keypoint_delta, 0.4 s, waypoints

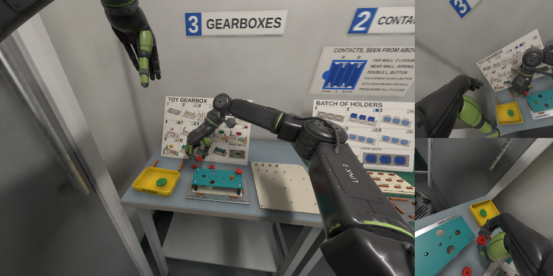R -31 356 470, 3 100 -1, -96 2 -29, 16, tips 15 31 124, 24 62 125, 6 63 125, -10 43 56, -22 42 51. L -140 54 397, 1 100 -1, 10 -1 -100, 96, tips 15 12 123, 21 -106 124, 4 -106 125, -13 -107 121, -28 -104 102. Base. Camera 445, 0 50 87, 100 0 0

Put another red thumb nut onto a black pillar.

R496507482481500504522499493t502520493i498491497m500490496r500500500l501499500 L500500500t500499500i500500500m500500500r500501500l500501500 B500500500
